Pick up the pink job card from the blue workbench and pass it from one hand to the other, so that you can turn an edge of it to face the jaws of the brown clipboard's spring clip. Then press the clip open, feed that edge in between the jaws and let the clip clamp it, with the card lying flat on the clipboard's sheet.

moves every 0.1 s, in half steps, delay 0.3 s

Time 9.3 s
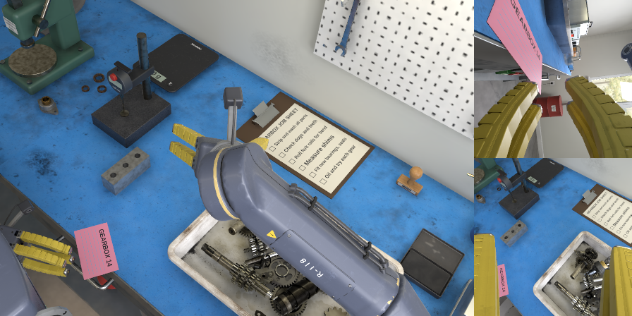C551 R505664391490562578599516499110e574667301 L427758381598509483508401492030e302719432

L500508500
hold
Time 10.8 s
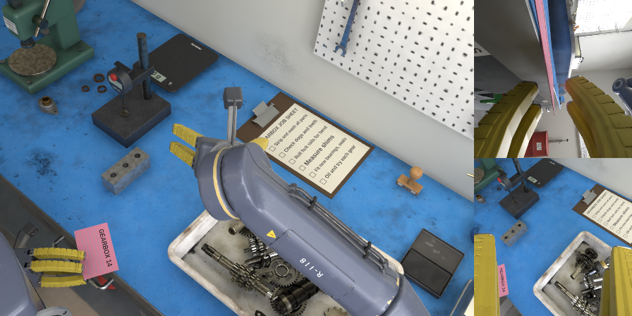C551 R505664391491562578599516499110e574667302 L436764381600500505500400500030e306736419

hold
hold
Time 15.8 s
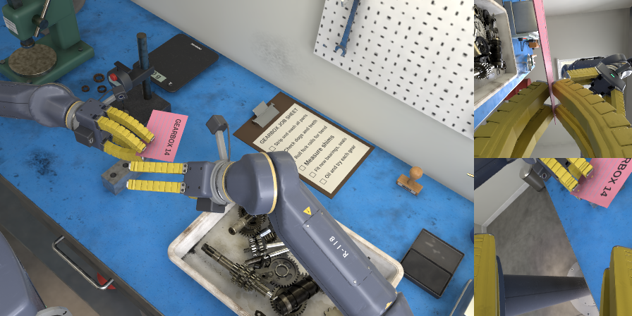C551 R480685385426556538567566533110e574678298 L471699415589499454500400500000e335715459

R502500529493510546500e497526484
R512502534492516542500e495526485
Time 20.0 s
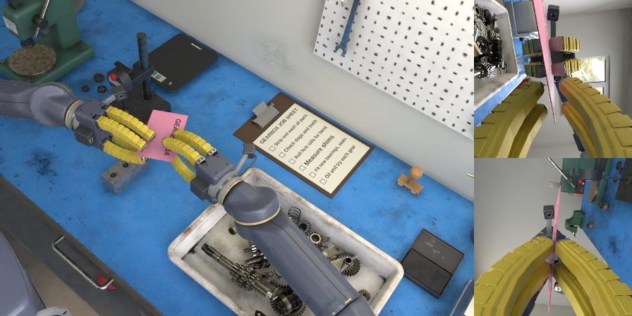C551 R481700421428500569500600500000e569696306 L471699415589500455500400500024e335714459

L493500504500500500540
L478500511500500500540
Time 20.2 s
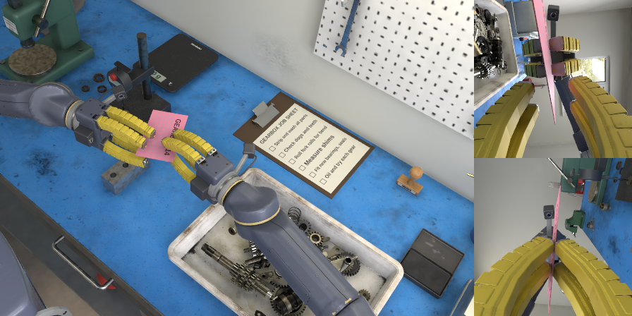C551 R481700421428500569500600500000e569696306 L471699415589500454500400500037e335714459

L466500520502500499540
L458502527502498501540
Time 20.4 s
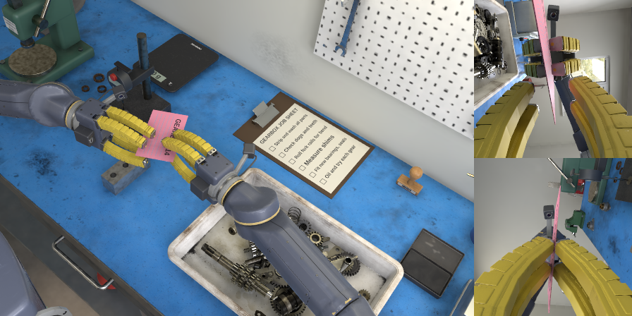C551 R482700421428500569500600500000e569696306 L471699415589500454500400500037e335714459

R508504506499500498500 L472506531508494506534
R522510517496504495500 L499512532515488514500e489448520
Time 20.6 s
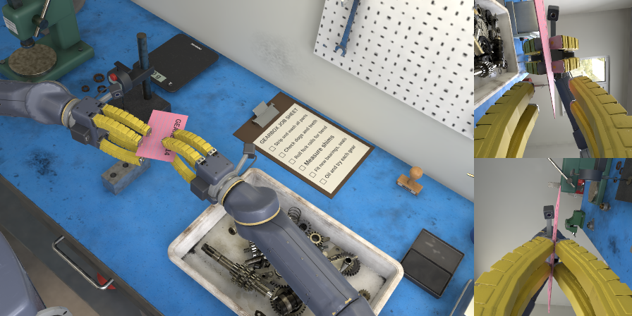C551 R481700421428500569500600500000e569696306 L468699417589500454500400500041e333714458

R535518527496506493500 L522512531518484520500e514444533
R543522531495508491500 L528512529520484519500e524456532
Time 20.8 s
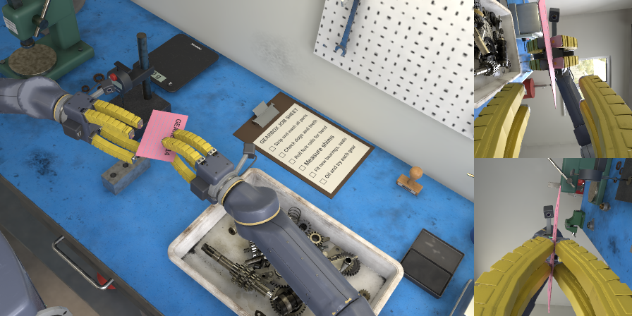C551 R482700421428500569500600500000e569696306 L463700420590502456502400499065e327713456

R546524534495510489500 L526512530520484517500e530476524
R551526539495510489500 L529514533520484519500
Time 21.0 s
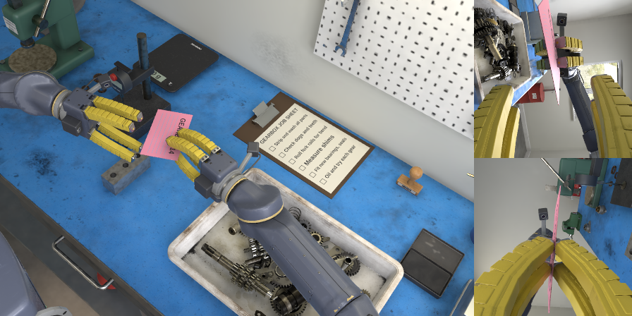C551 R485701423429502570502600499000e570695307 L465701423591510461508401492081e325708458

R556530542494512487500 L533514534523482522500
R561530544494512487500 L536514537526478524500
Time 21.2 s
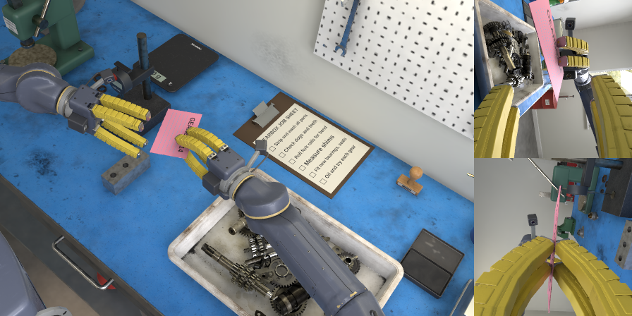C551 R489704427431506572505600497000e570693308 L468702426592519467515402486081e328703461

R559530545494512487500 L534514536525478522500
R559530543494512487500 L532514536523480522500
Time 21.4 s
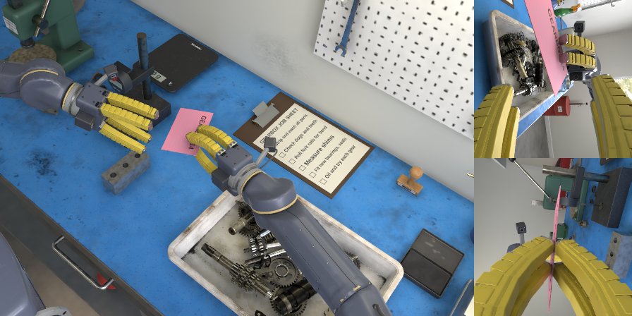C551 R495707431434510575509599495000e570690309 L471704430592528474523405479081e332703463

R561530544494514487500 L532514536523480522500
R561530544494514487500 L533514534526480524500e577476527
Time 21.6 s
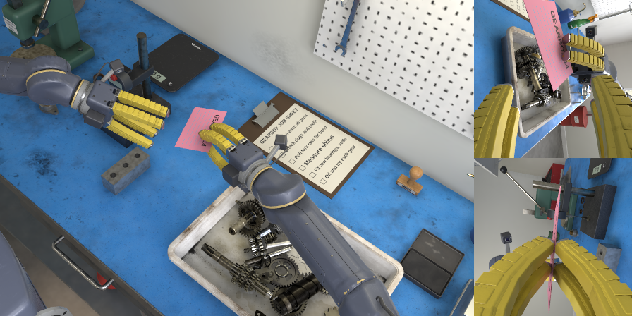C551 R502710436438514577514599493000e571688311 L475706434591538485533410473081e339704465

R559530545494512485500 L533514534526480524500e581468526
R559530543494512485500 L534514536524480524500e581458526
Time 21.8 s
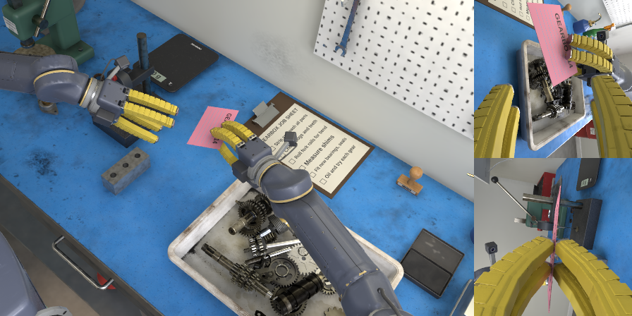C551 R508713441442519579518598490000e571686313 L478707438589546495542415468081e346704468

R556528542494512487500 L531514535523480522500e580454522
R545524532495510491500 L524510526518484518500e562444519
